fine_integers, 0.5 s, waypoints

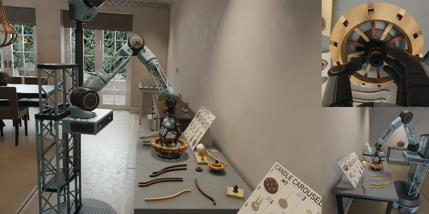R 588 206 101, 0 0 -100, -89 -45 0, 51, tips 0 -38 176, 30 36 178, 0 36 178, -30 36 178. Base. Camera 655 -1475 674, -8 98 -20, 99 10 5
58820,20553,10111,-26736,16465,48,5149,0,-3833,17602,3034,3583,17821,0,3646,17829,-3034,3559,17784,0,0,0

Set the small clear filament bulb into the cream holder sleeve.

60569,19901,14543,-27021,16000,35,7180,0,-4856,17602,3034,4650,17822,0,4670,17819,-3034,4625,17784,-2,0,2
